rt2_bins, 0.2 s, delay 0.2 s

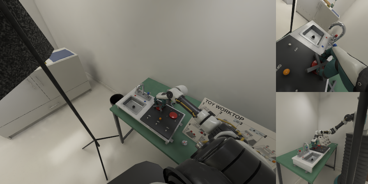R 436 -453 916, -1 2 -100, 94 35 0, 30, tips 15 23 125, 23 68 126, 7 69 125, -10 42 56, -22 42 51. Base. Head -30 44. Camera 61 -47 1569, 62 -36 -70, -50 -87 0

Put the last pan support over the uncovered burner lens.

0 130 112 138 127 126 102 125 128 130 129 128 126 129 128 126 129 127 129 131 128 129 130 128 128 128 128 128
